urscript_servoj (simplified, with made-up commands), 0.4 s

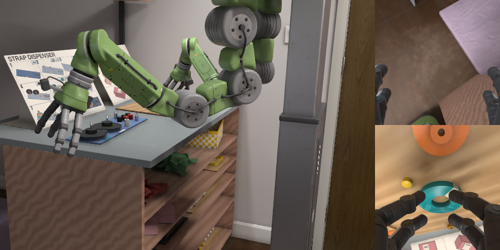R joints 31 2 36 92 134 128 46, 519 -463 81, 39 -25 -89, 54 84 1, 30, tips 18 -23 147, 18 23 146, -18 22 146, -18 -22 146. L joints 45 -13 70 73 131 134 -128, 425 541 133, 30 29 -91, 82 -57 8, 126, tips 18 74 147, 18 -74 147, -18 -74 147, -18 74 147. Torso joints 669. Base. Camera -258 1430 449, 34 -91 -24, -93 -36 3
right: servoj([0.5429, 0.0314, 0.6327, 1.5998, 2.3421, 2.2267, 0.8048])
right: rq_move(195)
right: set_thumb([0.018, -0.023, 0.147])
right: set_index([0.018, 0.023, 0.146])
right: set_middle([-0.018, 0.022, 0.146])
right: set_ring([-0.018, -0.022, 0.146])
left: servoj([0.7876, -0.2203, 1.2231, 1.2732, 2.2836, 2.3323, -2.2419])
left: rq_move(0)
left: set_thumb([0.018, 0.074, 0.147])
left: set_index([0.018, -0.074, 0.147])
left: set_middle([-0.018, -0.074, 0.147])
left: set_ring([-0.018, 0.074, 0.147])
set_torso([0.669])
set_base([0.000, 0.000, 0.0000])

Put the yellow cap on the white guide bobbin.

right: servoj([0.6409, 0.1130, 0.5640, 1.5314, 2.3801, 2.1268, 0.8820])
right: rq_move(194)
right: set_thumb([0.018, -0.022, 0.147])
right: set_index([0.018, 0.023, 0.147])
right: set_middle([-0.018, 0.023, 0.147])
right: set_ring([-0.018, -0.023, 0.146])
set_base([0.000, 0.000, 0.0003])
